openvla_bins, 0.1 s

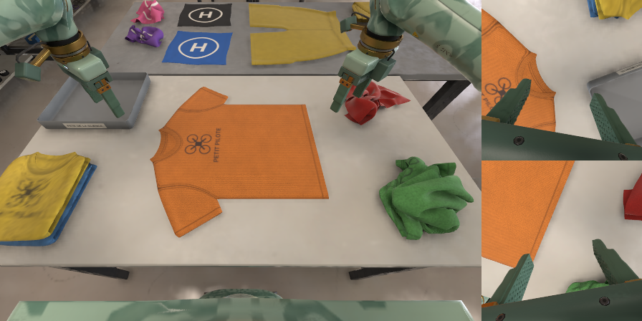R 260 -150 506, 0 56 83, 80 -50 34, 78. L -319 -135 497, 0 56 83, -81 -49 34, 78. Base. Head 0 56. Camera 512, 0 -56 -83

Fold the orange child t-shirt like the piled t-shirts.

124 124 134 128 121 117 169 134 123 134 128 135 139 169 128 128 128 128 128
